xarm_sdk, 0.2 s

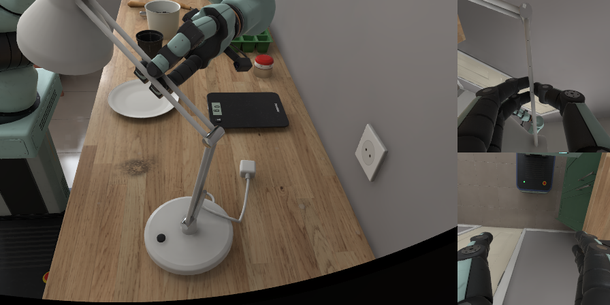R 533 16 371, 0 0 -100, 0 100 0, 152, tips 0 -92 177, 15 90 178, -15 90 178. L 458 590 364, 81 -58 0, 31 44 84, 0, tips 0 6 175, 15 -12 173, -15 -12 172. Camera 908 619 620, -73 13 -67, 12 99 7
right.set_servo_cartesian([532.6, 15.8, 370.9, -179.9, 0.0, -179.9])
right.set_gripper_position(850)
right.move_thumb(0.0, -91.8, 176.7)
right.move_index(15.2, 90.1, 178.2)
right.move_middle(-15.2, 90.1, 178.2)
left.set_servo_cartesian([458.4, 590.5, 363.6, 90.2, 32.5, 54.6])
left.set_gripper_position(0)
left.move_thumb(0.0, 6.2, 174.9)
left.move_index(15.2, -12.2, 172.9)
left.move_middle(-15.2, -12.1, 172.3)

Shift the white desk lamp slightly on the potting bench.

right.set_servo_cartesian([531.8, 14.8, 371.1, -180.0, 0.0, -179.9])
left.set_servo_cartesian([461.6, 587.9, 364.2, 90.5, 32.1, 56.0])
left.move_thumb(0.0, -15.8, 162.5)
left.move_index(15.2, 11.4, 160.0)
left.move_middle(-15.2, 11.8, 159.1)
